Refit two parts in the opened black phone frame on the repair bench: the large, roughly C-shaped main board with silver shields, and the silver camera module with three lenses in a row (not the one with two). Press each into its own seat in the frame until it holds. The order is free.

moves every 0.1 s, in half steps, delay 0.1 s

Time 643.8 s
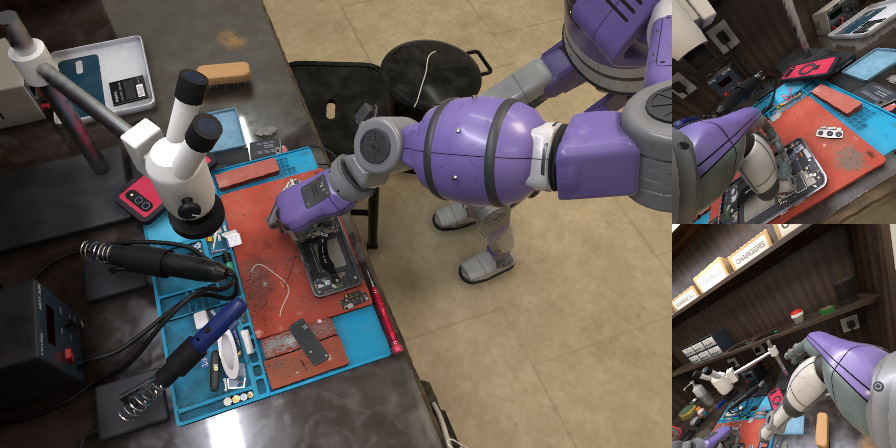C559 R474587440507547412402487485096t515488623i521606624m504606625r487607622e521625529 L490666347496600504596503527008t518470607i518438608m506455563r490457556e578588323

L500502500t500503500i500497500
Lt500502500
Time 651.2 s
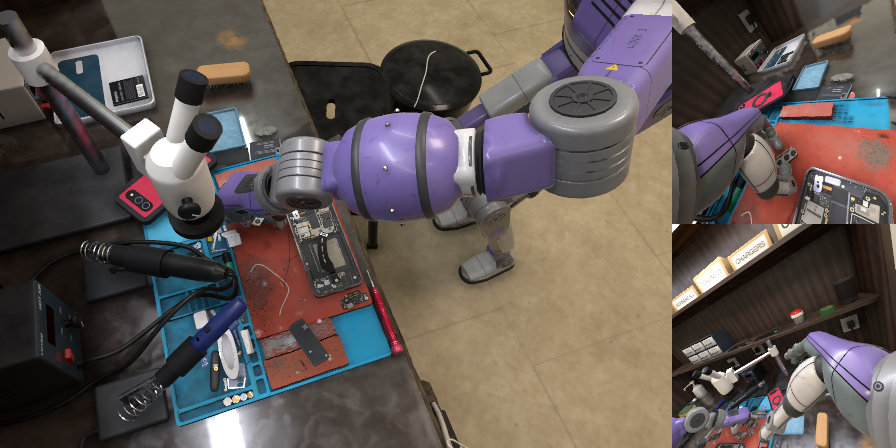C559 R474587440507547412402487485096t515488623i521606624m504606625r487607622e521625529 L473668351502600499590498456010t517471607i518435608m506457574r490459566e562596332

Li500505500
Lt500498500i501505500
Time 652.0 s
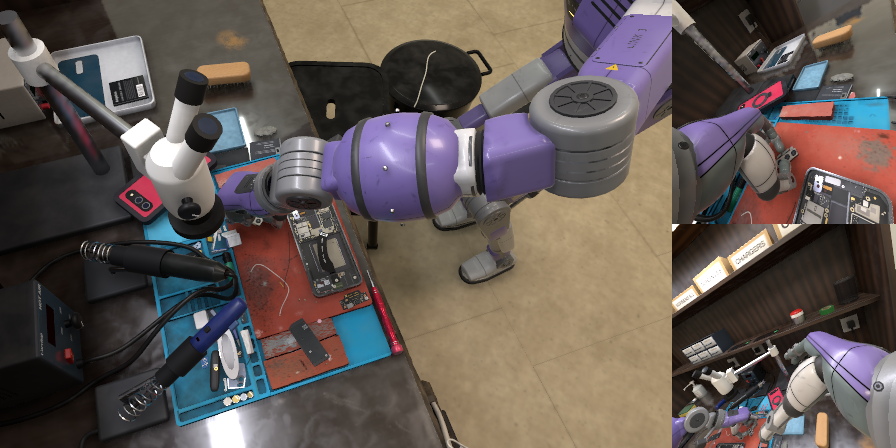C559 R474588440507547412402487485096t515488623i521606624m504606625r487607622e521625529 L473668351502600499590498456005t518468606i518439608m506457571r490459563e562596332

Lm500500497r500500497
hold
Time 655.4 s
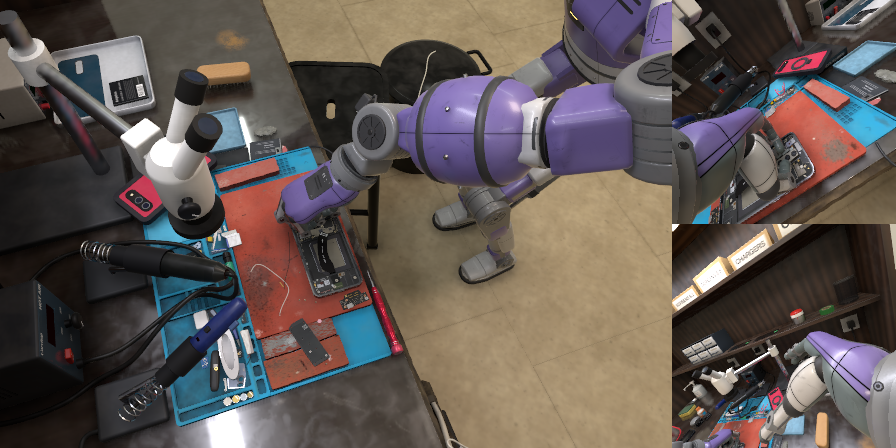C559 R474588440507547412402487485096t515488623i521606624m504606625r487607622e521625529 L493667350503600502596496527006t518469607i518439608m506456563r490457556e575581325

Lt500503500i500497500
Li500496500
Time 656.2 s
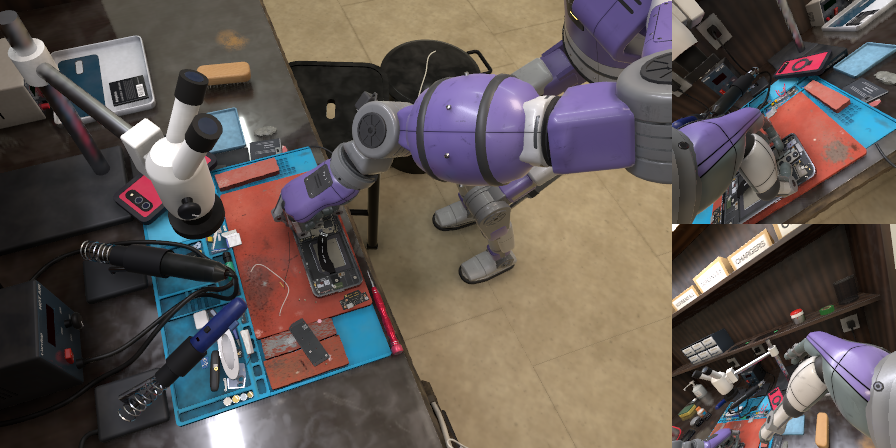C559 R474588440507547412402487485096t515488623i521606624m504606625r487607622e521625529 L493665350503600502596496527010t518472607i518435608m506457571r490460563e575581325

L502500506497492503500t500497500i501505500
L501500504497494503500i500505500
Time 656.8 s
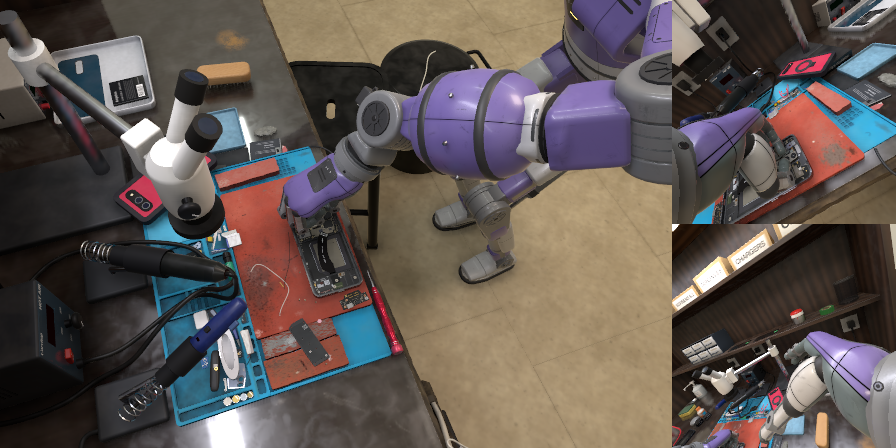C559 R474588440507547412402487485096t515488623i521606624m504606625r487607622e521625529 L493665351500600500595500532001t518465607i518443608m506456575r490460566e575581325

Lt500499498i501503498m500500499r500500499
L500502500t500499500i500500499m499500500r500500499
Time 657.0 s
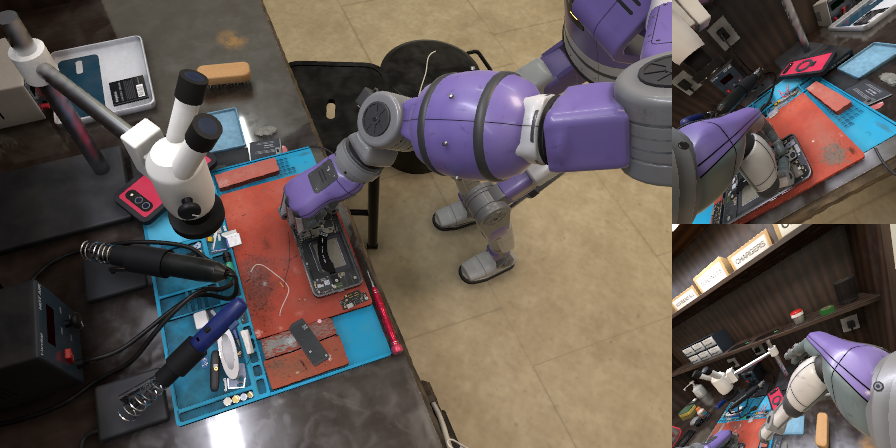C559 R474588440507547412402487485096t515488623i521606624m504606625r487607622e521625529 L494666351500600500595500532000t518464607i518444608m506456575r490460566e575582325

Lt500499500i500501500
Lt500497499i500502499m500500498r500500498
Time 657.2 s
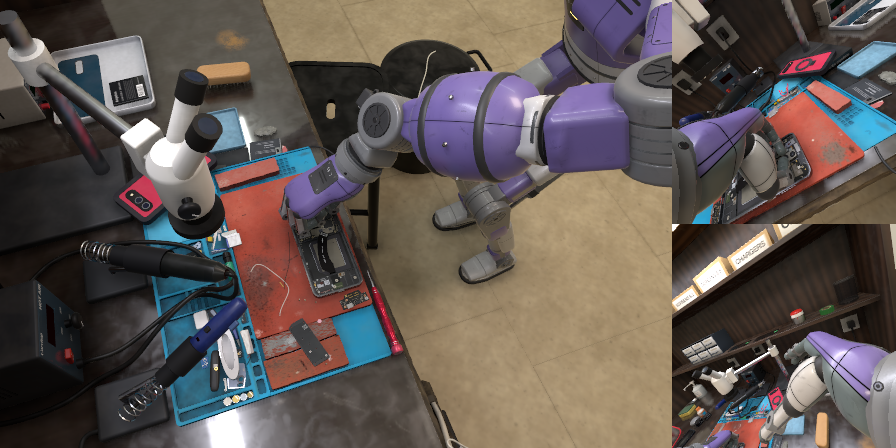C559 R474587440507547412402487485096t515488623i521606624m504606625r487607622e521625529 L494666350500600500595500532000t518464606i519445607m506456574r490460565e575582325

Lt500496498i500504498m500500497r500500497
L500506500t500499501i500499501m500500501r500500501
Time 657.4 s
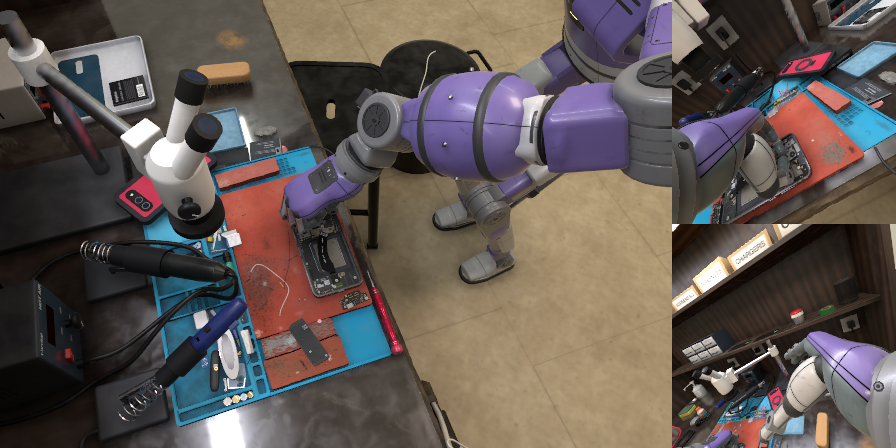C559 R474588440507547412402487485096t515488623i521606624m504606625r487607622e521625529 L494666351500600500595500532000t518462605i519446607m506456573r490460564e575582325

L500512500m500500502
L500514500
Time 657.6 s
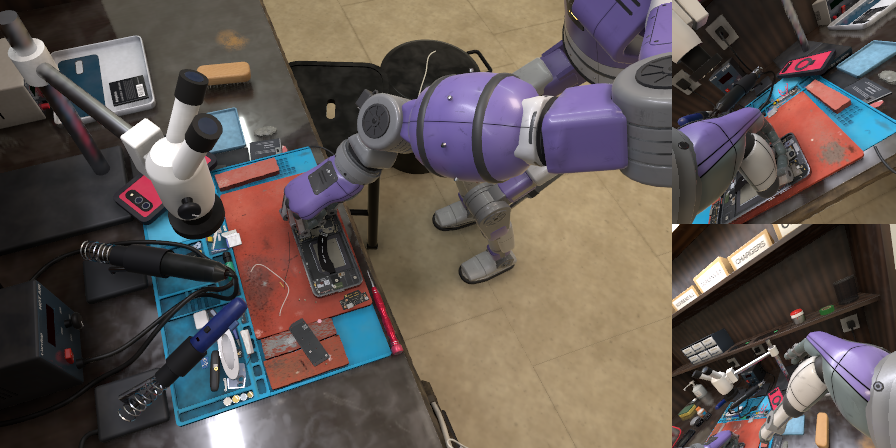C559 R474587440507547412402487485096t515488623i521606624m504606625r487607622e521625529 L493667351500600500595500532000t518461605i519447606m506457573r490460565e575582325

L502516499i499497502
L500516500499500498500t500502502i499496502
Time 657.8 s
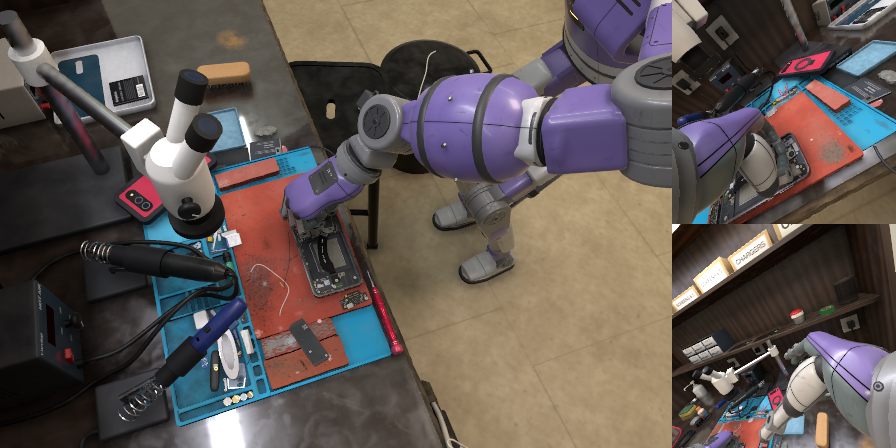C559 R475587440507547412402487485096t515488623i521606624m504606625r487607622e521625529 L493667351499600500595501532000t518461605i519446606m506456574r490460566e575582325

hold
L501516497t500503503i499495503
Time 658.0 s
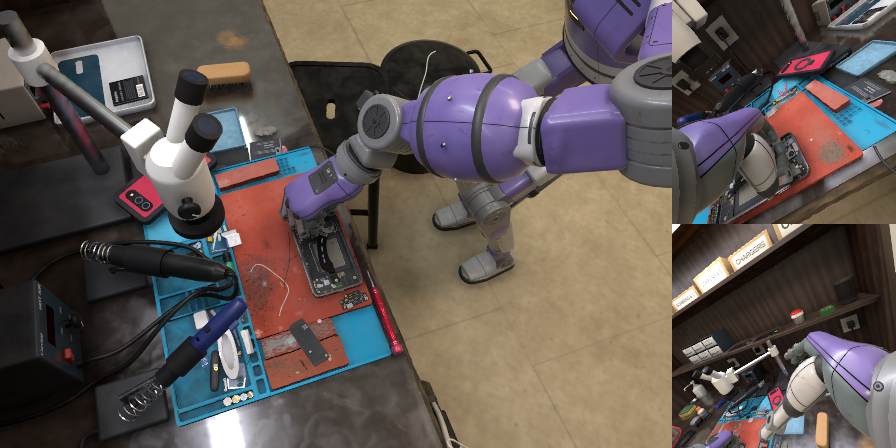C559 R475587440507547412402487485096t515488623i521606624m504606625r487607622e521625529 L493667351499600500595501532000t517461605i519446606m506456574r490460566e574583325

L501516497i499495504
hold
Lt500504504
L501518497i498494505
hold
Lt500505504i498493505
Lt501505505
L497502499500500500500i498492506
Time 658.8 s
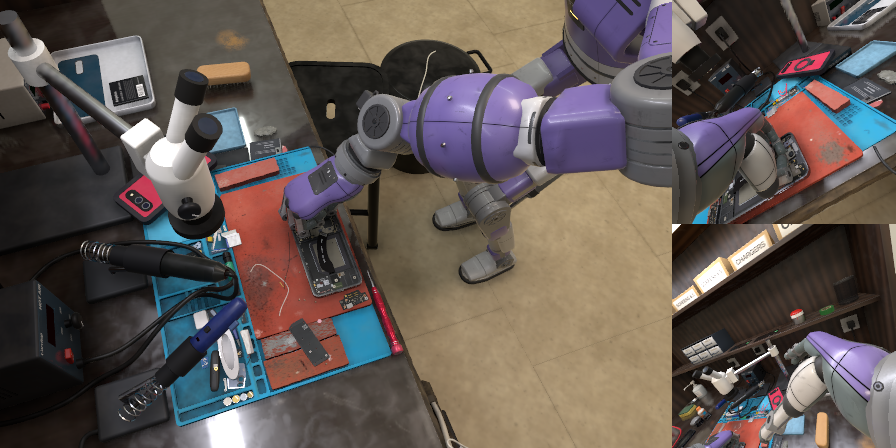C559 R475587441507547412402487485096t515488623i521606624m504606625r487607622e521625529 L493667351499600500595501531000t517461605i519446606m506456574r490460566e574583325

L499496498499500498500
L504492499t500508504i498491503
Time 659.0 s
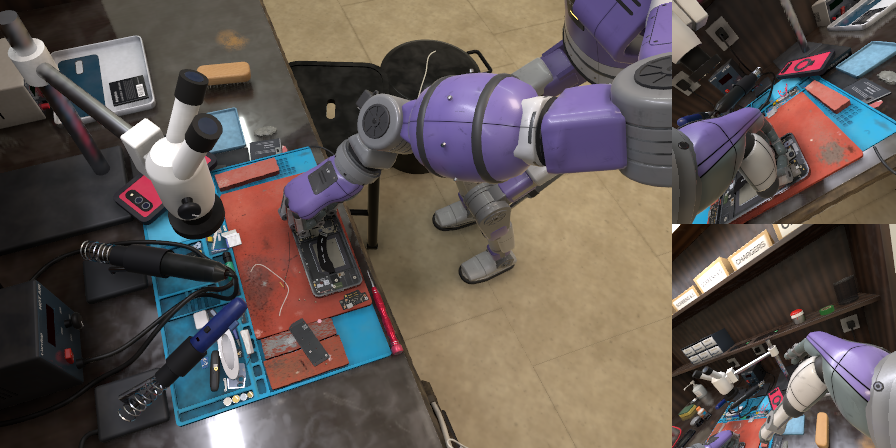C559 R475587440507547412402487485096t515488623i521606624m504606625r487607622e521625529 L493666351499600500595501531000t517462607i518443608m506456574r490460566e575582325

L506478500t500514503i497487501
L506460500t500511500i498487498
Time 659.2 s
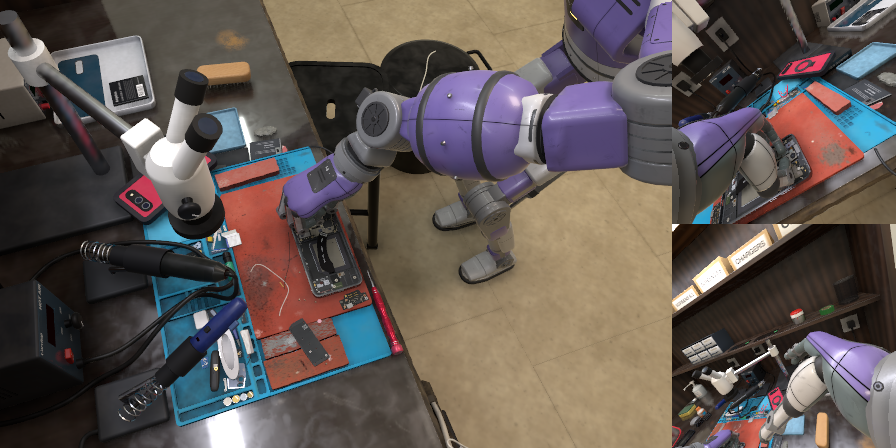C559 R474588440507547412402487485096t515488623i521606624m504606625r487607622e521625529 L493666351500600499595500531003t518466609i517439611m506456574r490460566e575581325

L519450506497500510500t500504498i500497497
L538448509492500520500t500499496i501503497
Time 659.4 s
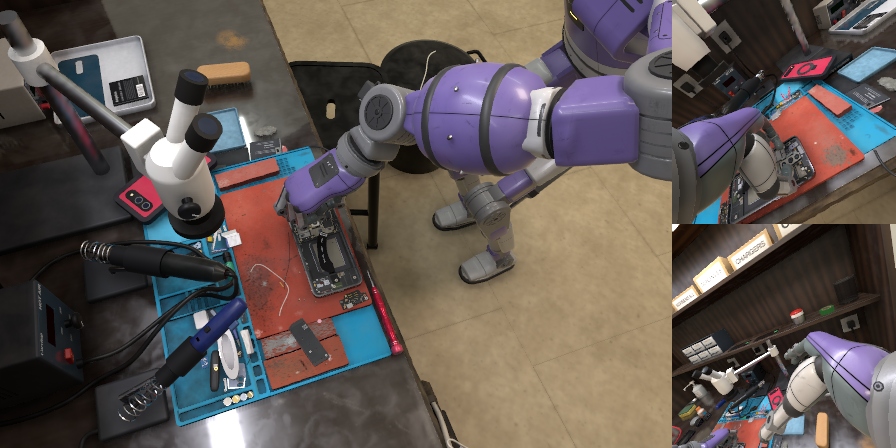C559 R474587440507547412402487485096t515488623i521606624m504606625r487607622e521625529 L494661351500600499595500532017t518475610i516429611m506456574r490460566e577579325

L554450512490500525500
L559452514489500528500
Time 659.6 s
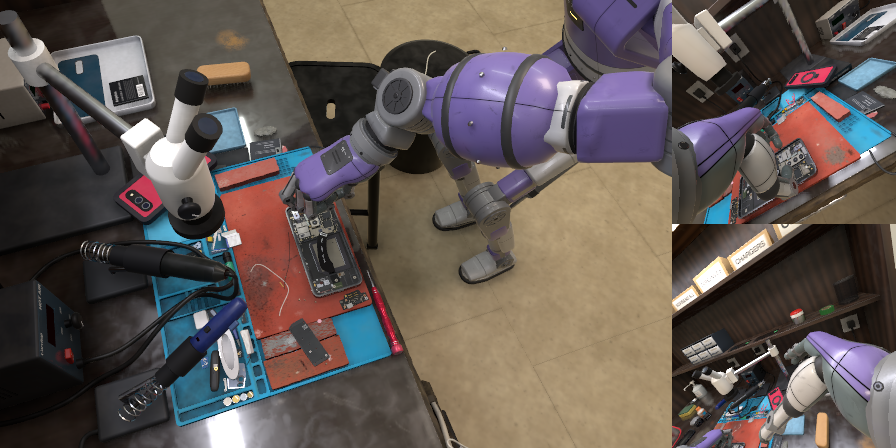C559 R474588440507547412402487485096t515488623i521606624m504606625r487607622e521625529 L498656352493600497595508531016t518474608i517430608m506456574r490460566e583578323

L557454515489500528500i500501500
L550458514490500525500t499499500
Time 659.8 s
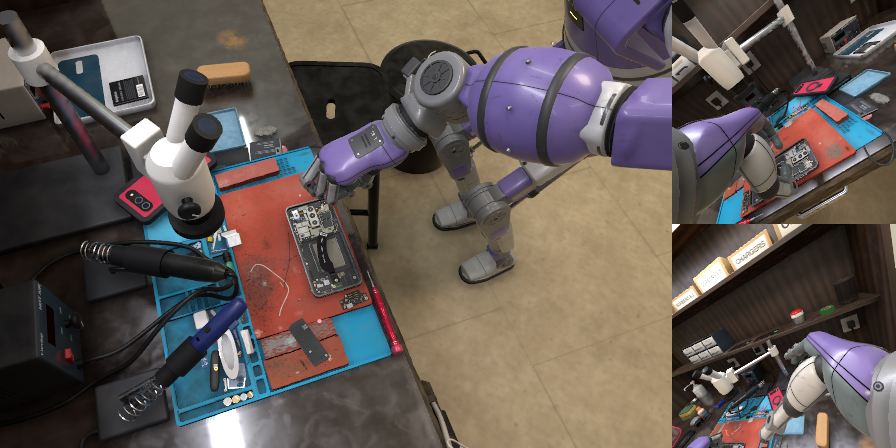C559 R474587440507547412402487485096t515488623i521606624m504606625r487607622e521625529 L504650353482598492593520531015t518474607i517432608m506456574r490460566e591580320

L540470511492500520500
L526482507496500512500
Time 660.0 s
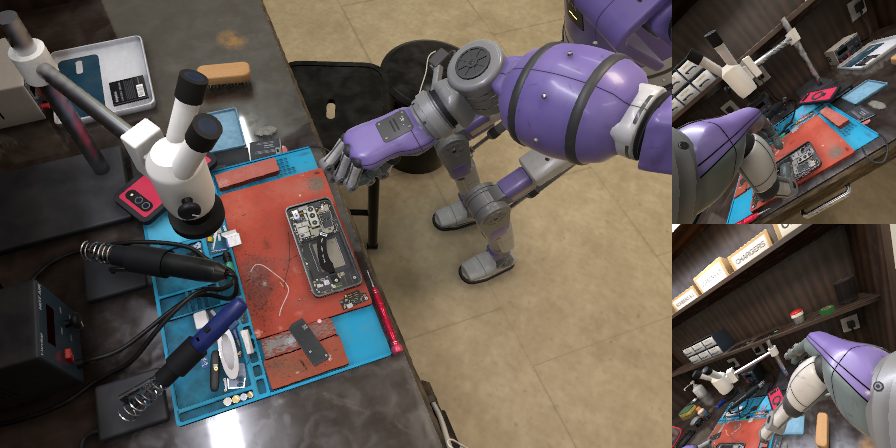C559 R474587440507547412402487485096t515488623i521606624m504606625r487607622e521625529 L509645354472595489591530530014t518473606i517432608m506456574r490460566e597582318

L512490504498500505500
L504496500499500503500
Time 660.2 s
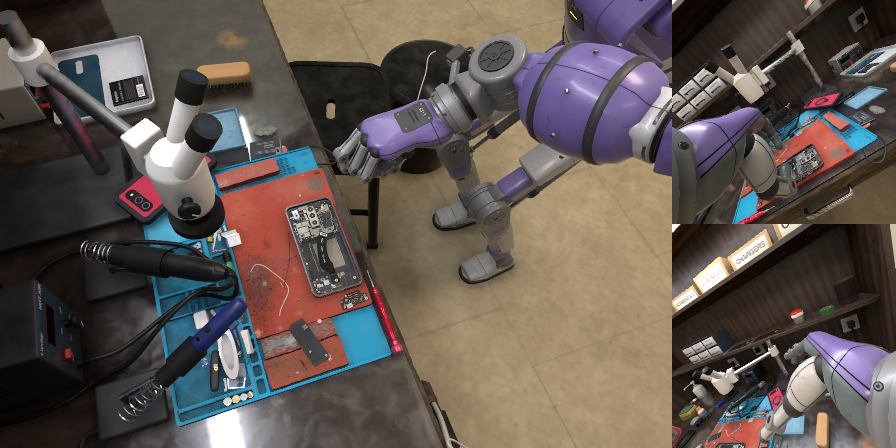C559 R474587440507547412402487485096t515488623i521606624m504606625r487607622e521625529 L512643355467593487589535529014t517473607i517433608m506456574r490460566e601583317

hold
hold
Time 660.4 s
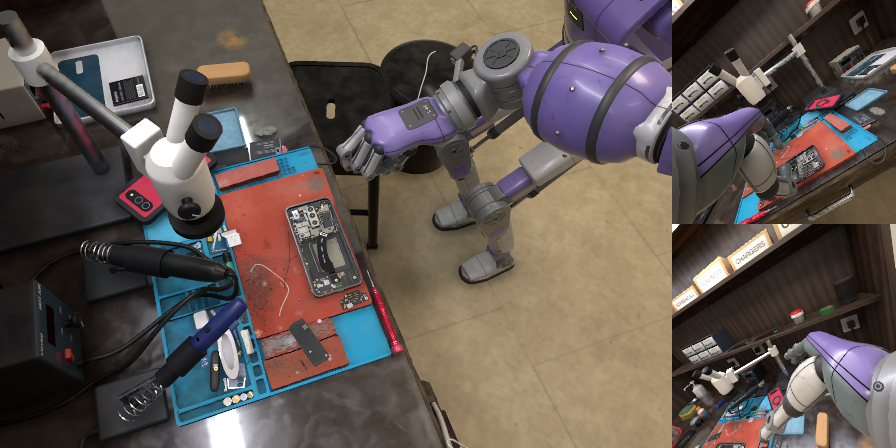C559 R474588440507547412402487485096t515488623i521606624m504606625r487607622e521625529 L513642355466593486588537529013t517473607i517433608m506456574r490460566e602583317

hold
L488508490503500490500t499506500i499495500
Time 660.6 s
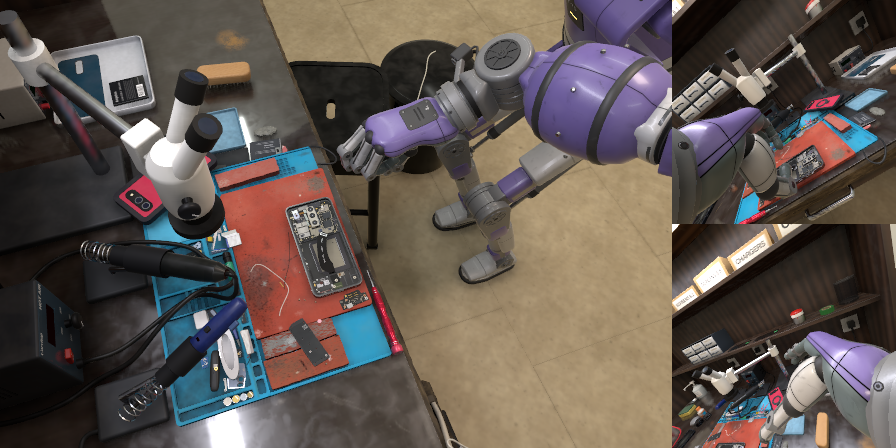C559 R474587440507547412402487485096t515488623i521606624m504606625r487607622e521625529 L513642355466593487588537529013t517473607i517433608m506456574r490460566e602584317

L475518477506500481500t498511501i499489500
L464526466510500475500t498512503i498488503
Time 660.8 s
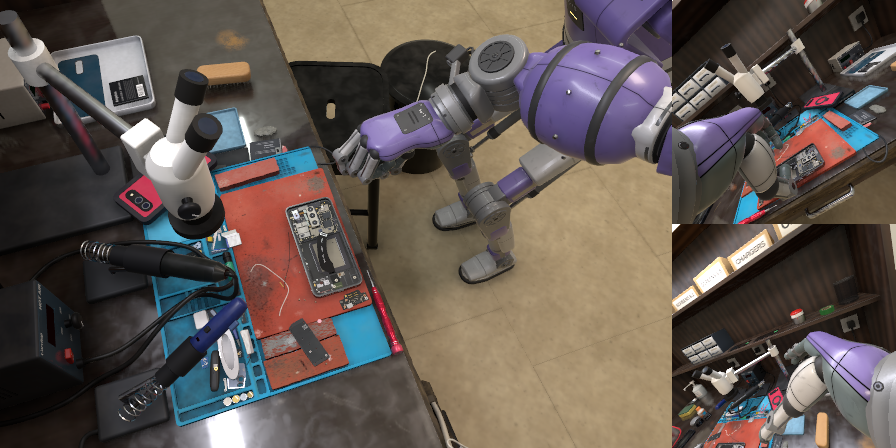C559 R474587440507547412402487485096t515488623i521606624m504606625r487607622e521625529 L511644354470595488590532529018t516476607i517430608m506456574r490460566e601583317

L458530460512500470500
L458532460512500468500e451478516
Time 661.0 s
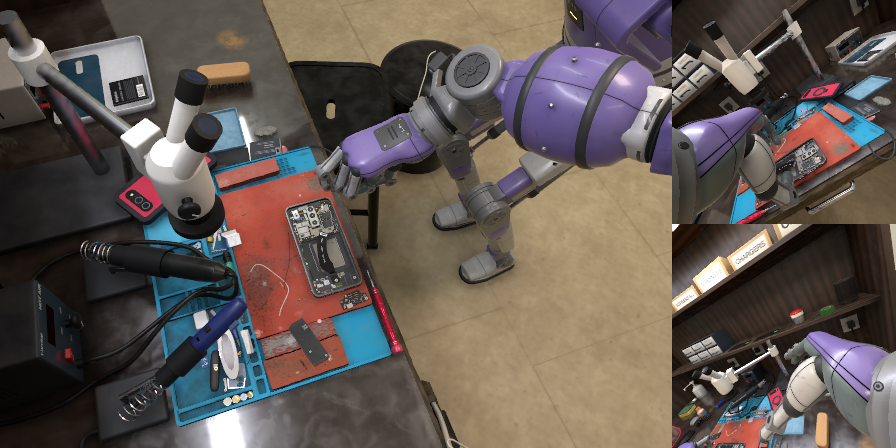C559 R474587440507547412402487486096t515488623i521606624m504606625r487607622e521625529 L507647350481598492593521531030t515484609i516421610m506456574r490460566e598581318

L456534461512500468500t500502500e445482518
L455540459512500468500
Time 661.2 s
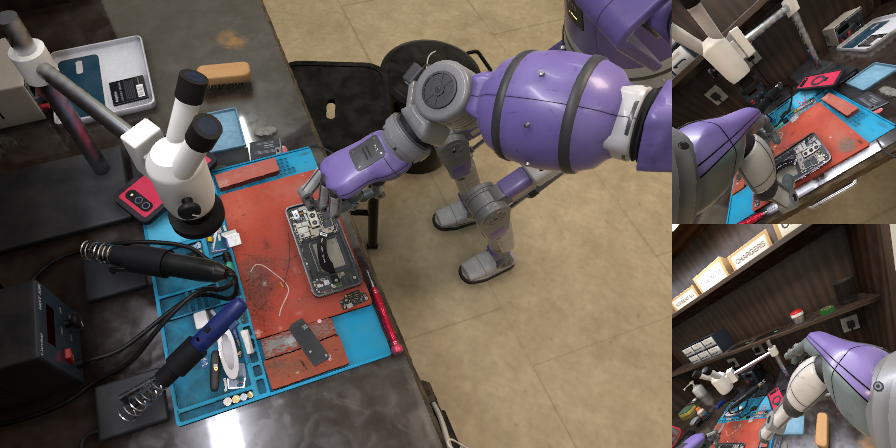C559 R474587440507547412402487486096t515488623i521606624m504606625r487607622e521625529 L503651346493600496595507531033t515486609i515420611m506456574r490460566e593578320

L458540462511498472500
L466534472509498479500
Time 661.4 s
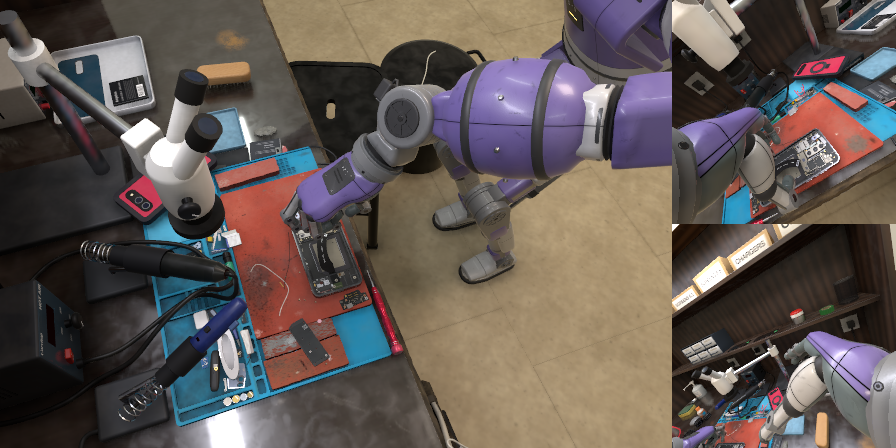C559 R474588440507547412402487486096t515488623i521606624m504606625r487607622e521625529 L498655341505600501595494531034t515487609i515420611m506456574r490460566e586576322

L479524482505500485500
L490512489
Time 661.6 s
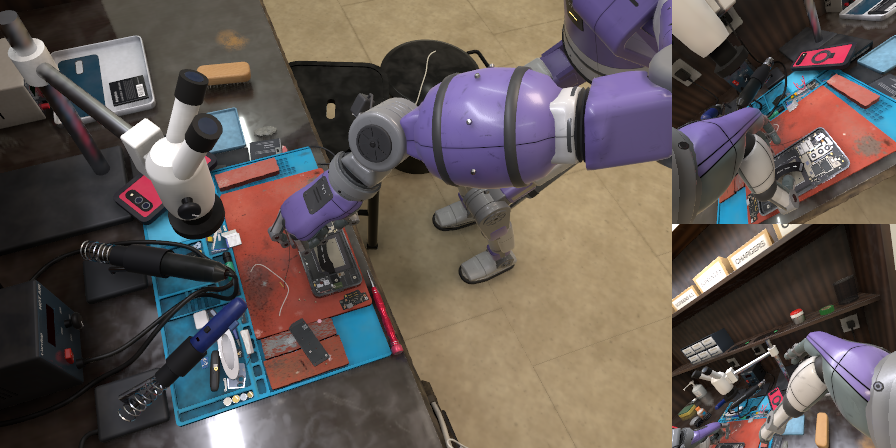C559 R474588440507547412402487486096t515488623i521606624m504606625r487607622e521625529 L495659339513599504594487532034t515487609i515420611m506456574r490460566e579576325

L496504495501500497500
L499500498
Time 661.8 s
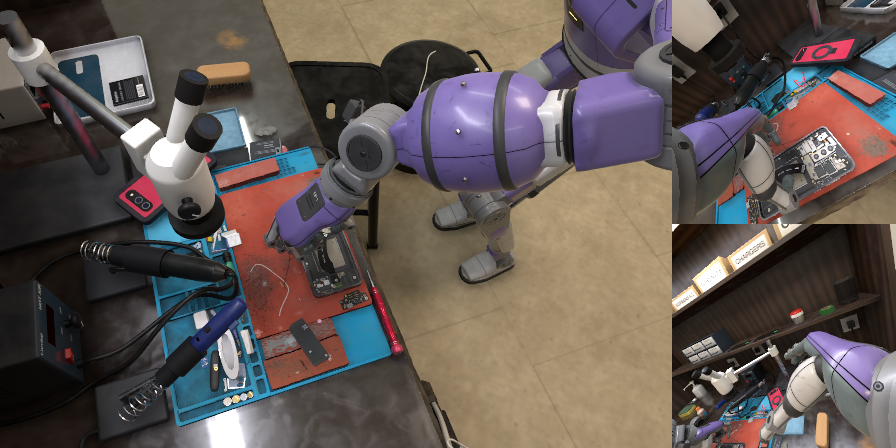C559 R474588440507547412402487486096t515488623i521606624m504606625r487607622e521625529 L494660338515599505594484531034t515487609i515420611m506456574r490460566e577577326

hold
hold
hold
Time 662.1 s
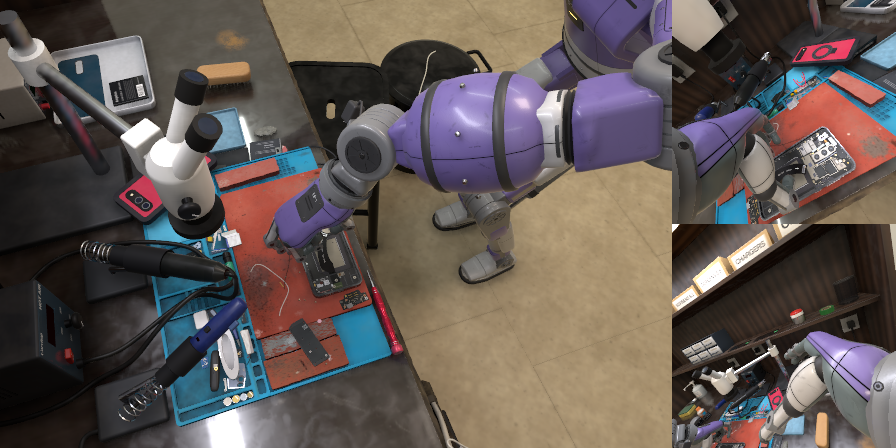C559 R474587440507547412402487485096t515488623i521606624m504606625r487607622e521625529 L494660338515599505594484531034t515487609i515420611m506456574r490460566e577577326

L501514502
L500526506
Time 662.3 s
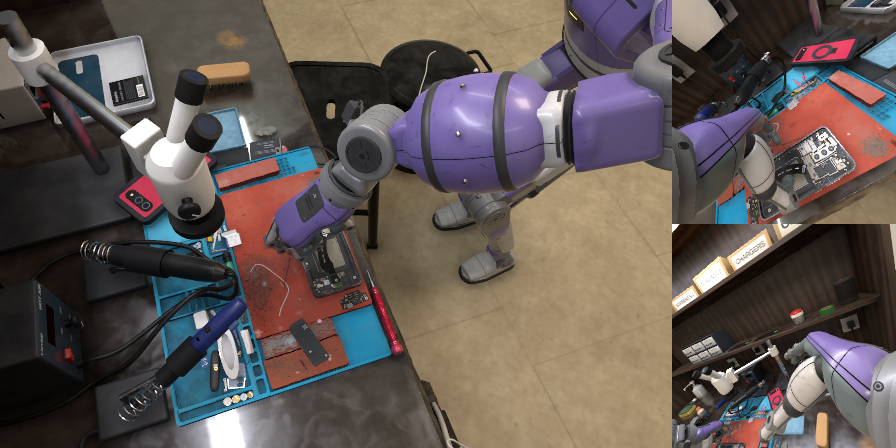C559 R474587440507547412402487485096t515488623i521606624m504606625r487607622e521625529 L494660338515599505594484531034t515487609i515420611m506456574r490460566e577577326

L500528504
L501522502
